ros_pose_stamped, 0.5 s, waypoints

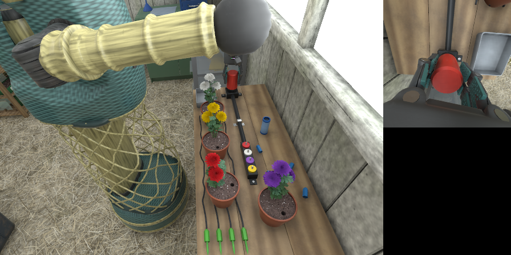R 539 242 102, 0 1 -100, -100 -3 0, 50. Camera 610 -649 657, -23 67 -70, 97 24 -9
pose: {position: {x: 0.5390, y: 0.2424, z: 0.1021}, orientation: {x: -0.719, y: 0.695, z: 0.003, w: 0.003}}
gripper: {position: 0.0504}

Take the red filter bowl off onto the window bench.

pose: {position: {x: 0.5438, y: 0.2378, z: 0.2027}, orientation: {x: -0.535, y: 0.845, z: 0.004, w: 0.002}}
gripper: {position: 0.0407}
